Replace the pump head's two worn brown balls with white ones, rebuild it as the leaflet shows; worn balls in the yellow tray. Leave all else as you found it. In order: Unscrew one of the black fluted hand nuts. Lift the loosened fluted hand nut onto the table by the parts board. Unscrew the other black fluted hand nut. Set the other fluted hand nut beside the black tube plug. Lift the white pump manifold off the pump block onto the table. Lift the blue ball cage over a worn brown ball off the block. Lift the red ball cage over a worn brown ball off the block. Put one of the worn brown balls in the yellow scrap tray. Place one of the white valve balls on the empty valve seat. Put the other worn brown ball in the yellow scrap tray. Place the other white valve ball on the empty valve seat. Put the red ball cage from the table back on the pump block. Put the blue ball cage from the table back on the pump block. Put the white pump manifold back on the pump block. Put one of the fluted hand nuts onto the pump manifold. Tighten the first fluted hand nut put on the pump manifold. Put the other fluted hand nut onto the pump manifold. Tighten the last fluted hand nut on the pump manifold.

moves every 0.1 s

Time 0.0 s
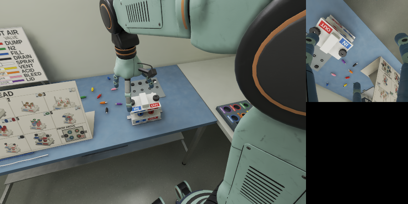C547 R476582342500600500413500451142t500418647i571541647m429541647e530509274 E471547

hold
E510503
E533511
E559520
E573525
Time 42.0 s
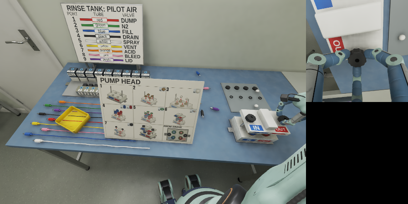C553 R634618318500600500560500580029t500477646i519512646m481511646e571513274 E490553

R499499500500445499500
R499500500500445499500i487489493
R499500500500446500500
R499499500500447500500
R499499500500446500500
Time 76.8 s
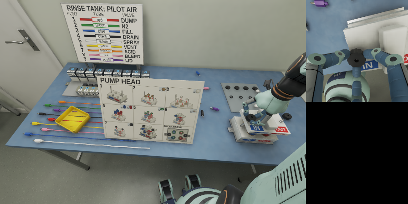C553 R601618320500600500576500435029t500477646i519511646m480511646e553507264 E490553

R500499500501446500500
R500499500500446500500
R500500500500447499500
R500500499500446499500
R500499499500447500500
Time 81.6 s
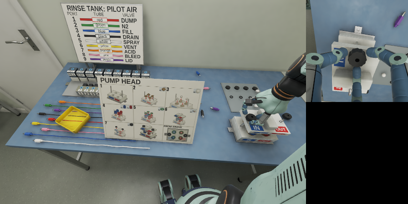C553 R601617320500600501550500587041t500472647i525514646m476514647e553507264 E490553

R500500500500553501500
R500500500500553500500
R500501500499554500500
R500501500500554501500
R500500500500553501500
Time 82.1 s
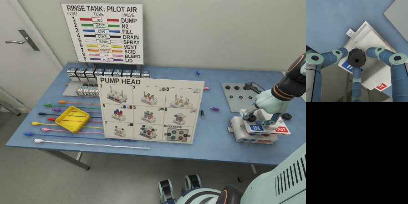C553 R601618320499600500600501504040t500472647i525514646m476514647e553507264 E490553

R500499500500553500500
R500500500500554500500
R500500500500553500500
R500500500500553501500
R500500500500553501500
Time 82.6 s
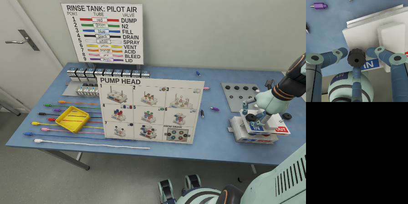C553 R601617320499600501557501418040t500472647i525514646m476514647e553507264 E490553

R500500500499554500500
R500501500499554500500i500501501
R500501500500552500500
R500500500500543500500
R500500500500532500500
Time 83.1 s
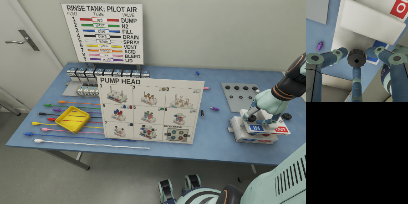C553 R601618320500600500476500403040t500472647i525514647m476514647e553507264 E490553

R500500500500517500500
R500500500500506500500
hold
hold
Rt500505500i495497500m505497500
hold
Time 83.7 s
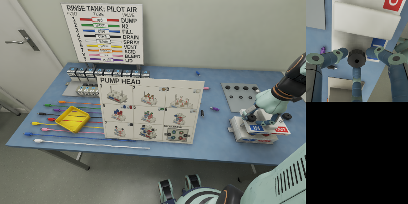C553 R601618320500600500462500408036t500474647i523513647m477513647e553507264 E490553

Rt500505500i495497500m505497500
Rt500505500i495497500m502500500
Rt500501500i499499499m502499499
Rt500505498i494496497m508496497
Rt500508496i489494494m512493494
hold
R500500500500493500500
R500499500500482500500i490494496
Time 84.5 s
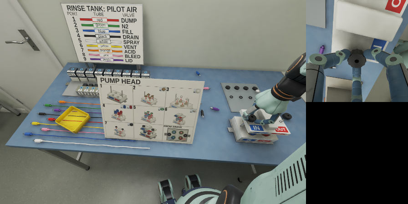C553 R601618320500600500469500405029t500477646i519511646m480511647e553507264 E490553

R500499500500468500500
R500499500500456500500
R500499500500448500500
R500500500500446500500t500509496i488493494m513493494
R500500500501447500500t500510496i487492494m515493494
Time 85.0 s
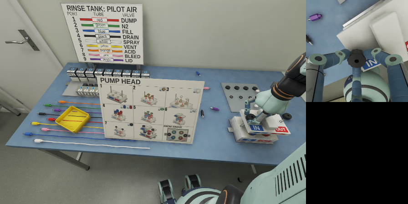C553 R601618321500600500553500415029t500477646i519511646m480511647e553507264 E490553

R500499500501447500500t500511495i486492493m515492493
R500499499500447499500t500511496
R500499499500446499500
R500499499500446500500
R500499499500446500500
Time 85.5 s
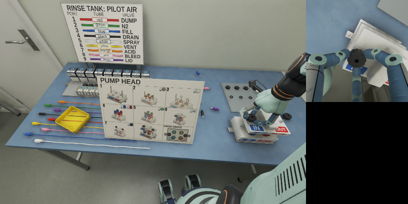C553 R601618320500600500599500489029t500477646i519511646m480511647e553507264 E490553

R500499499500446500500
R500499499500446500500
R500499499501445500500
R500499499501446500500
R500499499500447499500
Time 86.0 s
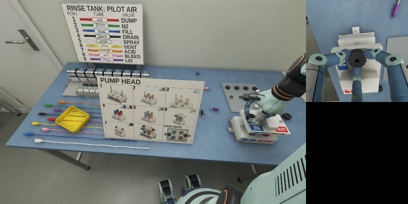C553 R601618320499600501554500584029t500478646i519511647m480511647e553507264 E490553

R501499500500446499500
R501499500500446500500
R501499500500447500500
R500499500500446499500
R500499500501446499500
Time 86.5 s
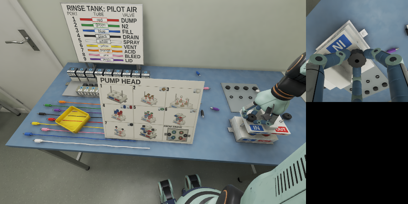C553 R601617320500600500458500591029t500478646i519511646m480511647e553507264 E490553

R501499500501446500500
R501499500500446500500
R500499500500446499500
R500499500500447499500
R500499500500447500500
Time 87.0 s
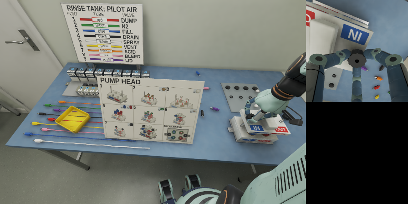C553 R601617320500600500401500512029t500478646i519512646m480511647e553507264 E490553

R500499500500446500500
R500499500501452500500
R500499500501462500500
R500499500500475500500
R500499500500489500500t500509496i489492494m513493494
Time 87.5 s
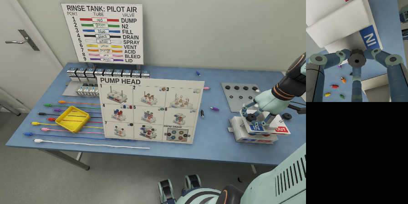C553 R601617320499600500416500446029t500478646i519512646m480511647e553507264 E490553

R500500500500497500500t500507497i491493496m511495496
hold
R500499500
Rm511494495
Rt500506498i493495497m508495497
Rt500502499i497498499m503498499
Rt500499500i501501500m499501500
Rt500497500i503502500m497502500
Rt500495500i504502500m496503500
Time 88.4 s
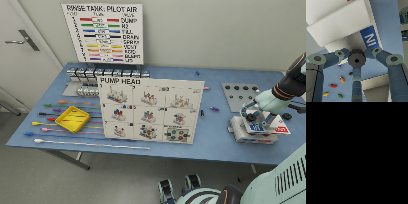C553 R601617320499600500416500445034t500475647i521512647m478513647e553507264 E490553

hold
Rt500498500i503501500
Ri502501500
R500500500500502500500m500500499
R500500500500512500500
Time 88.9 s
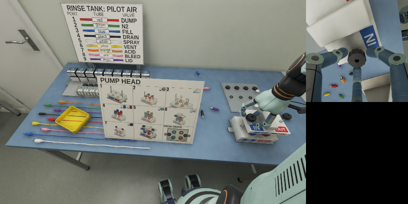C553 R601617320499600500415500448040t500472647i525514647m476514647e553507264 E490553

R500500500500525500500
R500500500500539500500t500499500
R500500500500548500500
R500501500500552500500
R500501500500553501500
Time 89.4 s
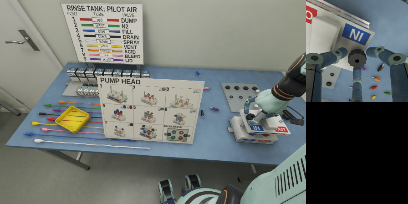C553 R601617320500600501404500527041t500471647i525514647m476514646e553507264 E490553

R500500500500553501500
R501500500499553500500
R500500500499554500500
R500500500500553501500
R500500500500553501500
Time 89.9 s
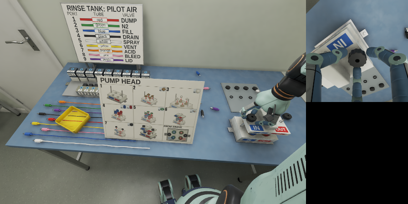C553 R601617320500600500461500592041t500471647i525514647m476514646e553507264 E490553

R500500500500554500500
R500500501500553500500
R500500500500553501500
R500500500500553501500
R500500500500554500500
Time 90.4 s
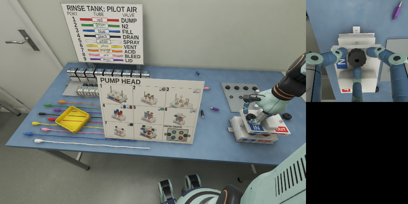C553 R601617321500600500565500576041t500471647i525514647m476514646e553507264 E490553

R500501500500553500500
R500500500500554501500
R500500500500554501500
R500500500500554500500
R500500500500553500500
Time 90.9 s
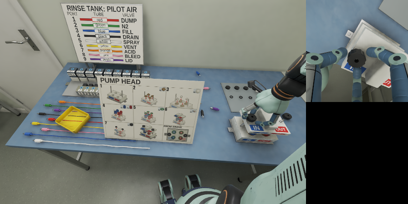C553 R601617321500600500600500495041t500471647i525514647m476514646e553507264 E490553

R500500500500553501500
R500500500500553501500
R500500500500553500500
R500500500499553500500
R500500500499554501500
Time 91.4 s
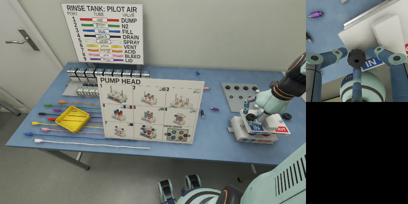C553 R601617321500600500541500409041t500471647i525514647m476514646e553507264 E490553

R501501500500553501500
R501501500500552500500
R500500500500543500500
R499500500500533500500
R500500500500518500500
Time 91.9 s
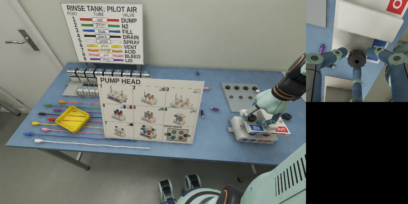C553 R601618321500600501465501406041t500471647i525514647m476514646e553507264 E490553

R500500500
hold
hold
Rt500505500i495497500m504498500
hold
Rt500505500i495497500m504498500
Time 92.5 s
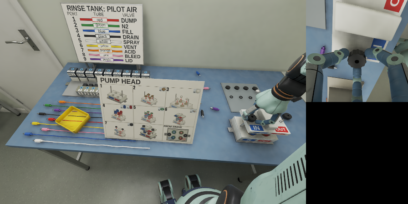C553 R601618321500600501463501407034t500475647i521512647m478513647e553507264 E490553

Rt500505500i495497500m504497500
Rt500505500i499500500m499500500
Rt500502499i496498498m503498499
Rt500506497i491495495m509495496
Rt500509496i486492493m514492494
R500500500500494500500t500507497i490494495m511494495
R500499500500482500500m510495496
R500499500500468500500
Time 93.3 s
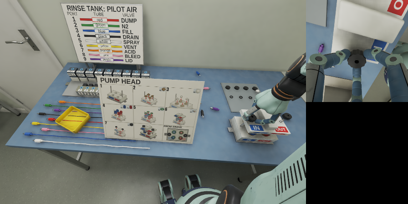C553 R601618320500600501475500403030t500477646i519511646m479512646e553507264 E490553

R500499500500456499500t500507497
R500499500500449499500t500508497i489493495m511494495
R500499500500446500500t500509496i488493494m513494494
R500499500500446500500t500510496i486492494m514493494
R500499500501447500500
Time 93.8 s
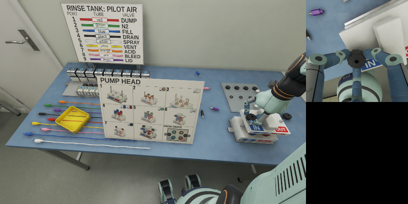C553 R601618321500600500562500422029t500477646i519511646m480512646e553507264 E490553

R500499499501447500500
R500499499500446499500
R500499500500446499500
R501499499500446500500
R501498499500447500500
